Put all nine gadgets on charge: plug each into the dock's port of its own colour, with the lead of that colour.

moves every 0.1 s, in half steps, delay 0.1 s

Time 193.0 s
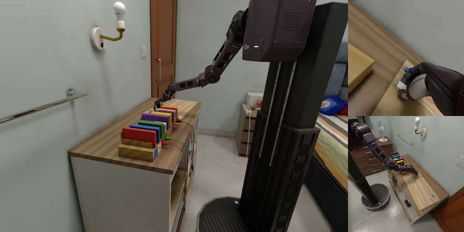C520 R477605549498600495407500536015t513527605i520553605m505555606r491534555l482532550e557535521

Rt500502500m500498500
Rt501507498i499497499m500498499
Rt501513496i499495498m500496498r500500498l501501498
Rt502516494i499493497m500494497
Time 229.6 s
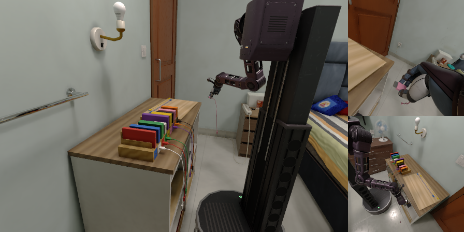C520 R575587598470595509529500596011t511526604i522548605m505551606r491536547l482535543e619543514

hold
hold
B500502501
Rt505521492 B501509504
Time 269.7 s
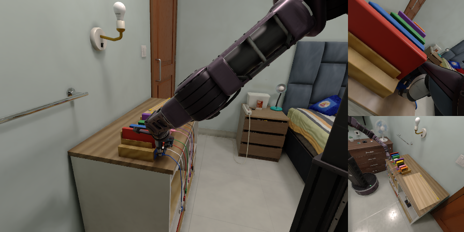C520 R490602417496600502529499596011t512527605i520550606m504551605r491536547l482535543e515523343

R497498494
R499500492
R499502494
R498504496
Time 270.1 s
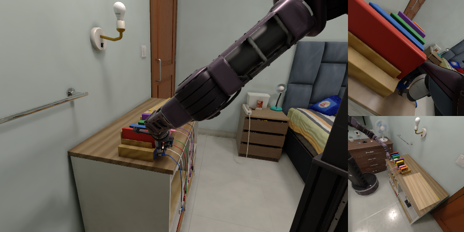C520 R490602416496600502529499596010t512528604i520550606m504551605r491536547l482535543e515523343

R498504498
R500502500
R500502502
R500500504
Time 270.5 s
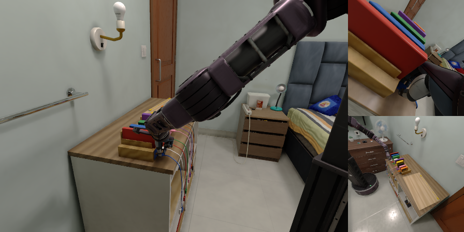C520 R490603417496600502529499596010t512528604i520550606m504552605r491536547l482535543e515524343

R500498504
hold
R502498502
hold
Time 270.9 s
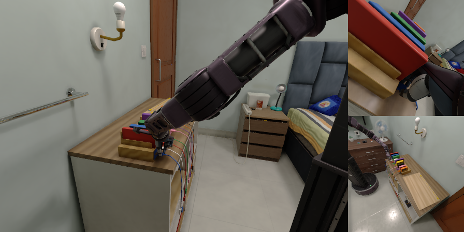C520 R490603417496600502529499596010t511527604i520549606m504552605r491536547l482535543e515524344

hold
R500498496t506526489i497486494m500489495
R499498494t507530486i497484493m500487494
R495498495i497483493m500486494
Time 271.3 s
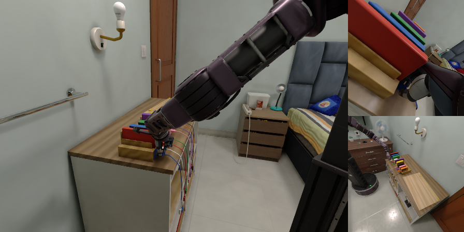C520 R489603417496600502529499596010t511528604i520549606m504552605r491536547l482535543e515524344

R491498495
R487500495
R481500496
R479500496
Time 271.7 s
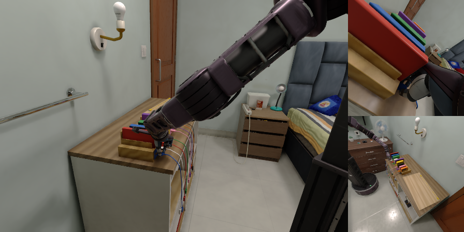C520 R489603417496600502529499596010t510528604i523549606m504552606r491536547l482535543e515524344

R481500496
R483500494t510529486i494482492m501485493
hold
hold
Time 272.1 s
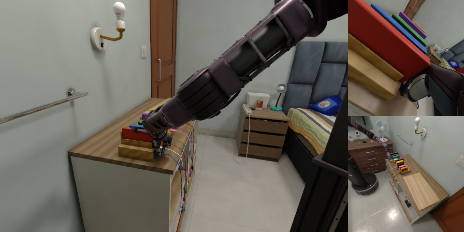C520 R488602417497600503530499595009t509529604i523549606m505553606r491536547l482535543e515524345

hold
R491500489500498502500t512530485i494481491m498483492
R498502486t512531484i493480490
Rt512531484
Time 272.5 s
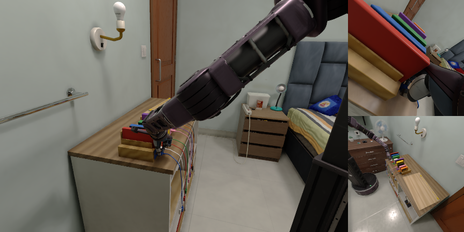C520 R488602417496600503530498596010t510529604i519550606m504552606r491536547l482535543e515524345

Rm502486493
R489500495
R481500496
R477500497
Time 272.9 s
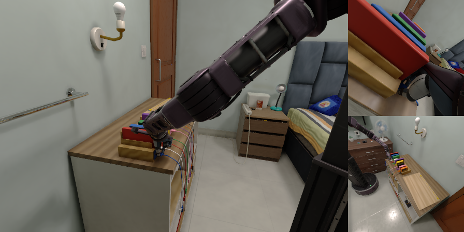C520 R488602416496600503530498595010t513528604i522550606m506550605r491536547l482535543e515524344

R477502497
hold
Rt504532484i494481492m498485492
hold
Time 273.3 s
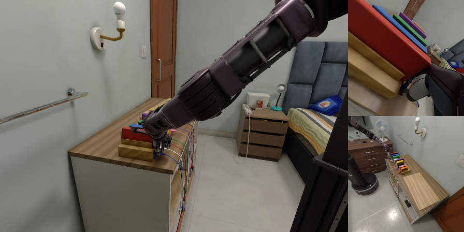C520 R488602417496600503530498595010t512528604i522550606m506551605r491536547l482535543e515524345

hold
hold
hold
hold
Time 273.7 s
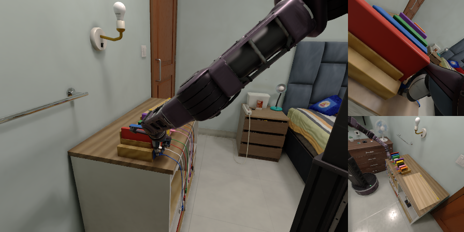C520 R487603417496600503531499595009t512528604i524549606m502550605r491536547l482535543e515524345

R497500492t502519493i495490496m502492496
R507500491t500502500i499499500m501500500
Rt499497500i499501500m499504501
R507498493t498495500i499502499m499506501
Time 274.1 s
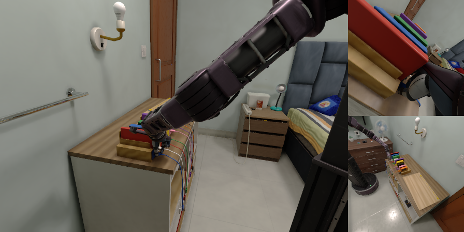C520 R487603416496600503530499596010t514528605i525552607m503550605r491536547l482535543e515524344

R509486495500498500500t498490500i500509499m499511501r500500501l500500501
R512472497500494502500i498509498m501509500r500499503l501498502e484476482
R518468498498484504500t500495500i496506499m502504500l500498505
R528470499498476504500t501499500i496500500m503500500r500498505
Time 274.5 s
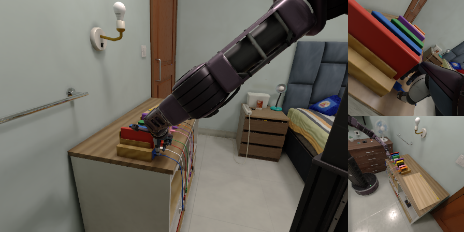C520 R489599415494600502526499597028t512520605i524560605m502560605r491535549l482534544e513521341

R538470499500470504500t501501500i497498500r500500504l500499504
R542470501501466506500m501499500l501500503
R541470503501464506500i499499500r500500503
R536470502499462508500
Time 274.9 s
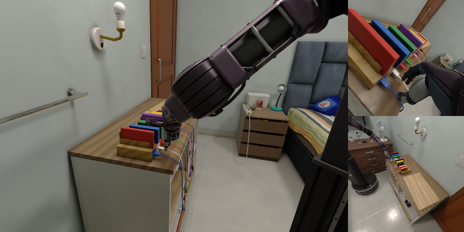C520 R496593416490600500504500600026t513520605i520559605m505559605r491535553l482533549e513519334

R536470500499462508500e565558486
R536470500499462508500e554546497
R536472500499464508500r500500501e543536507
R532474500499466508500e534528512
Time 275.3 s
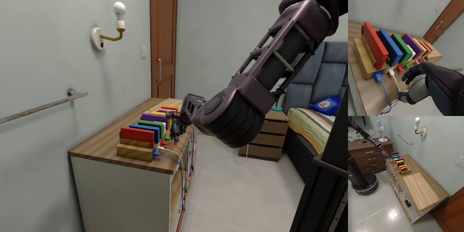C520 R504586416486599496476500597026t513520605i520559605m505559605r491534555l482533550e527531331

R520482500501478506500e519518510
R508494499
hold
hold
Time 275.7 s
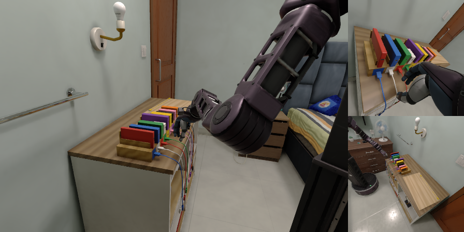C520 R508584416483598494463499593026t513520605i520559605m505559605r491534556l482533550e532535332

hold
R502498500
B499497499
B498492496
B496486493
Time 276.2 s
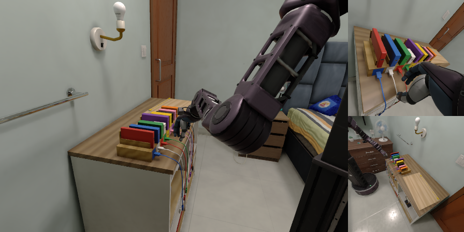C520 R508583417483598494464499593026t513520605i520559605m505559605r491534556l482533550e531535334

B494480490
B492475487
B491470485
B489465483
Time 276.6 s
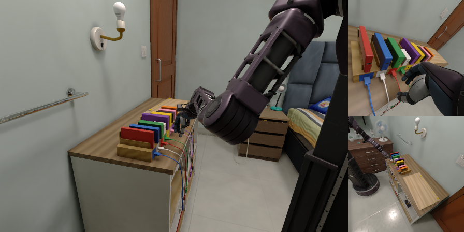C520 R508583428483598495467499594026t513520605i520559605m505559605r491534556l482533550e529535343

B488460480
B486456478
B485453476
B483449474
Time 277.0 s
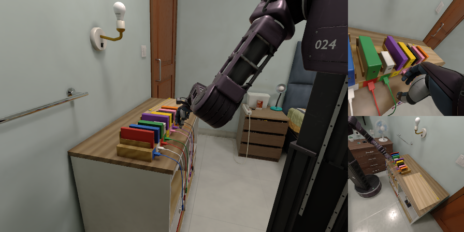C520 R509583451483598496472499596026t513520605i520559605m505559605r491534556l482533550e526535365

B483446472
B482443471
B481441470
B481440470
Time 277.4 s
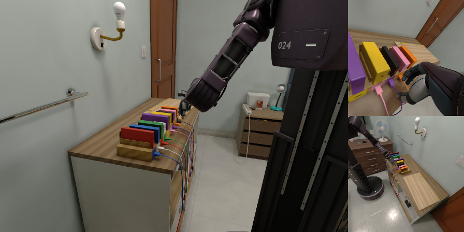C520 R514583483482598497480499598026t513520605i520559605m505559605r491534556l482533550e523535396

B480438469
B479437468
B479437468
B480438469
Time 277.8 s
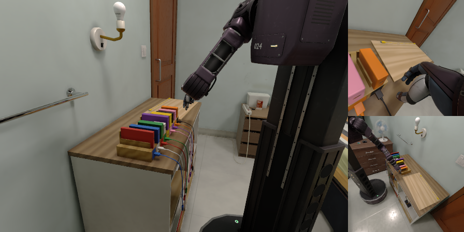C520 R522583519482598499490499599026t513520605i520559605m505559605r491534556l482533550e523535431

B481439469
B481440470
B482443471
B482445472
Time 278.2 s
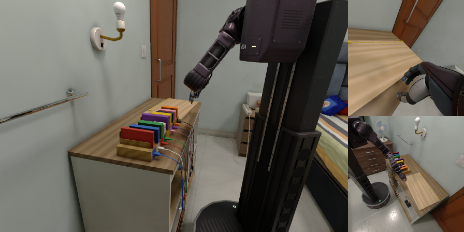C520 R534584554482598500499499600026t513520605i520559605m505559605r491534556l482533550e527535466

B483447473
B484451475
B486455477
B487458479
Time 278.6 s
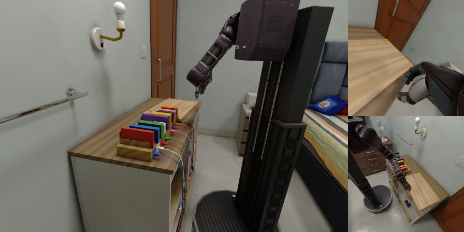C520 R547584583482598502507500600026t513520605i520559605m505559605r491534556l482533550e532535496

B489463482
R500498496500500500500 B490468484
B492474487
R500498496 B493479489
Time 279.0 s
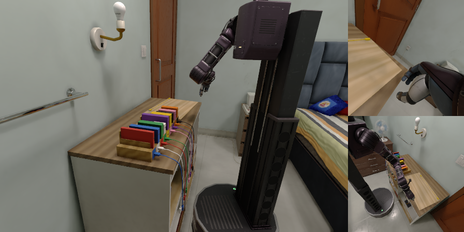C520 R557584603482598503513500599026t513520605i520559605m505559605r491534556l482533550e538535517

B495484492
B497490495
B499495498
hold
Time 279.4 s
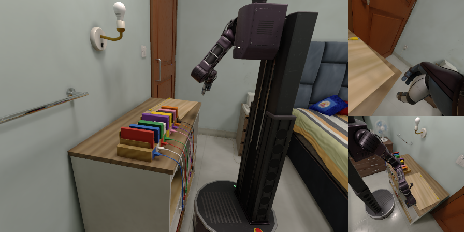C520 R562584611482598503516500599026t513520605i520559605m505559605r491534556l482533550e540535526

hold
hold
hold
hold
